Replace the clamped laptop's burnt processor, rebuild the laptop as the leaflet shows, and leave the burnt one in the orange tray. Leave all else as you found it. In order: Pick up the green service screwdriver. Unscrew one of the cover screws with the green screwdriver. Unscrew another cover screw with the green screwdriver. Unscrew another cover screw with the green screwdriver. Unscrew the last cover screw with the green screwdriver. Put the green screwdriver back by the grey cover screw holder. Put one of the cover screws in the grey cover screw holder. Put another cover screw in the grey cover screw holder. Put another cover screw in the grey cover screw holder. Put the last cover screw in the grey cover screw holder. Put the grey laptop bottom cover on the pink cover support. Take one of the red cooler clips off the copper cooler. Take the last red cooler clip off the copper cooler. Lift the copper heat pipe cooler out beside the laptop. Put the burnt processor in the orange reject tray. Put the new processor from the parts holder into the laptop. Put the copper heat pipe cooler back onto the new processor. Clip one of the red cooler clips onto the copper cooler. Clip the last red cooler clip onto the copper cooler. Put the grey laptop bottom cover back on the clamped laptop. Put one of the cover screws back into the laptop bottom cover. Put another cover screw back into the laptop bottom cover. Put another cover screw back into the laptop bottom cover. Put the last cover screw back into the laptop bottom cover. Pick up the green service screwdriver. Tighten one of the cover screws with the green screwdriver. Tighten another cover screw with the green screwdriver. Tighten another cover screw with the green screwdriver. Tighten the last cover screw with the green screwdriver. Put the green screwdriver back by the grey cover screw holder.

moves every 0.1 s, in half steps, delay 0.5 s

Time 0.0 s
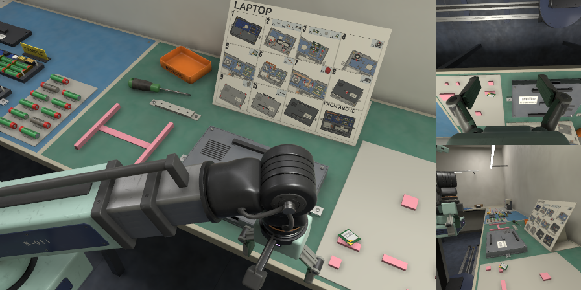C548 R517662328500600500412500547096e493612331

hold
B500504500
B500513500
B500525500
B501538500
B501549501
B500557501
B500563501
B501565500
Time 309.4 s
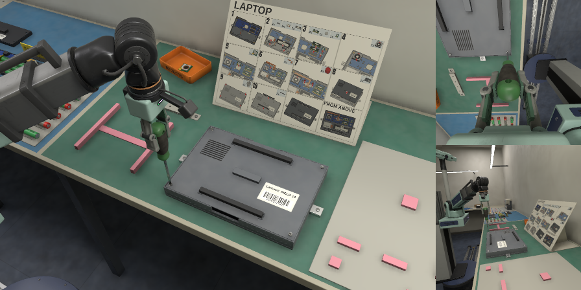C548 R461655397500600500452500412031e438606393

R501506503500624500500
R501506503500624500500
R503506503500626500500
R503506503500626500500
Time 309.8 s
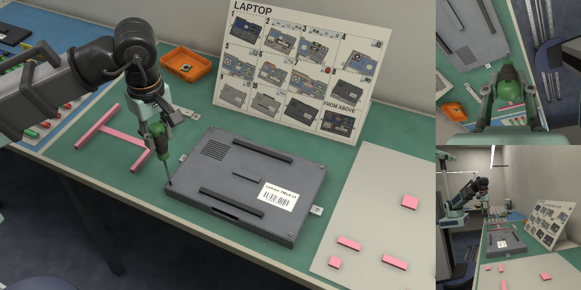C548 R461655398500600500420500440031e437606393

R504506502500626500500
R504506502500626500500
R504506502500626500500
R504506502500624500500
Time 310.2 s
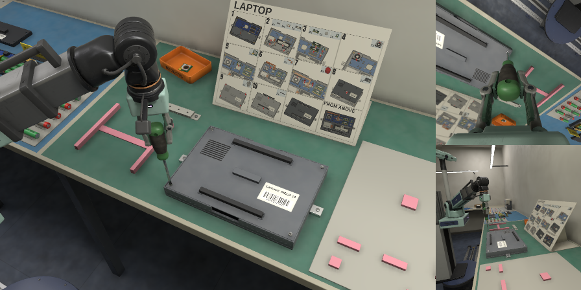C548 R461655398500600500400500501031e437606394

R504506500500624500500
R503506499500624500500
R503506499500626500500
R503506499500626500500
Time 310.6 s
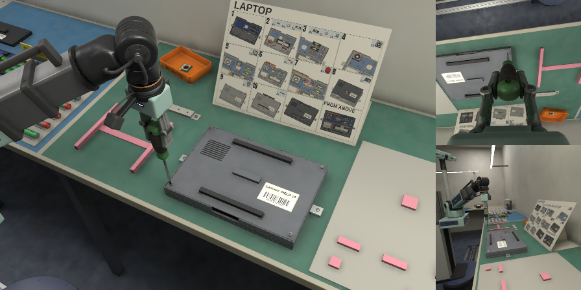C548 R461655398500600500417500555031e438606394

R503506499500626500500
R503504499500626500500
R503504499500626500500
R503504497500624500500
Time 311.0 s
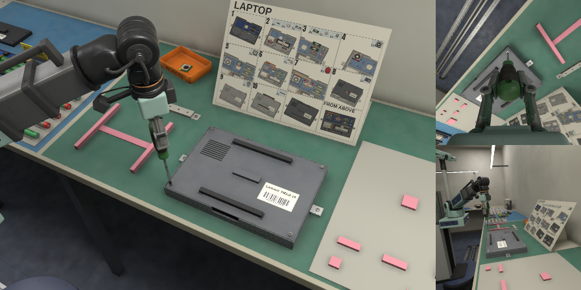C548 R462655398500600500475500597031e439606394

R502504496500624500500
R502504496500624500500
R501504498500626500500
R499504497500626500500
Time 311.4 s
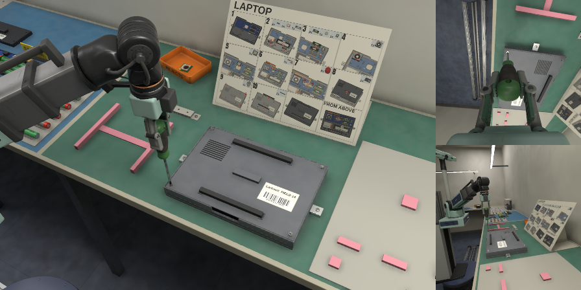C548 R462655398500600500540500592031e439606394

R499504497500626500500
R499504497500626500500
R499504497500626500500
R499504497500620500500
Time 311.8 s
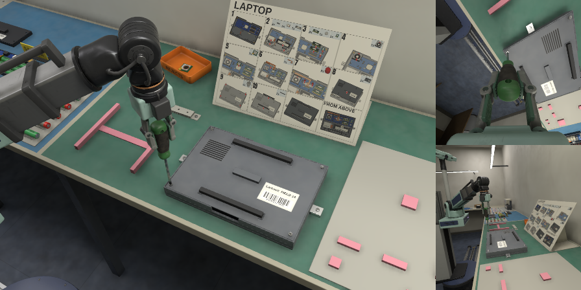C548 R462655398500600500583500556031e439606393

R498504499500588500500
hold
R500504500500524500500
hold
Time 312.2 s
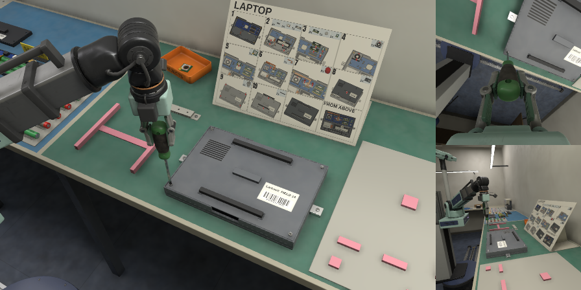C548 R462655397500600500599500485031e439606393

hold
hold
R500498500
R500492500500494500500
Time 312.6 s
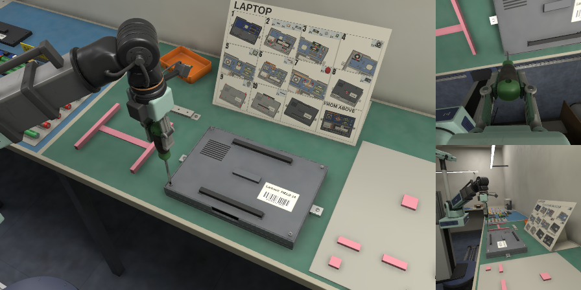C548 R462655397500600500579500439031e439606393

R502490501498452499500
R501492503498404499500
R503496503500364500500
R503498503500344500500
R501498503500336500500
